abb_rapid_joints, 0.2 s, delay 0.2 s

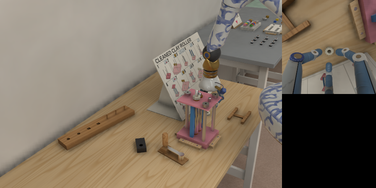R joints -24 50 0 111 3 19 -40, 444 167 47, -1 1 -100, 49 87 0, 40, tips 0 -28 146, 24 14 146, -24 14 147. Torso joints 584. Base. Camera -532 914 785, 80 -35 -48, -42 -91 -5
MoveAbsJ [-23.6,50.0,-0.4,111.4,2.6,18.8,-40.2], vmax, fine, tool0;
g_MoveTo 39.8;
Set_thumb [0.0,-28.0,146.3];
Set_index [24.3,13.8,146.5];
Set_middle [-24.2,13.6,146.5];
Set_torso [584.3];
Set_base [0.0,0.0,0.0];

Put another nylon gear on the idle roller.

MoveAbsJ [-23.2,54.8,-0.2,109.1,2.4,16.3,-40.2], vmax, fine, tool0;
g_MoveTo 40.0;
Set_index [24.7,14.4,146.4];
Set_middle [-24.3,13.6,146.5];
Set_base [0.1,0.1,0.0];
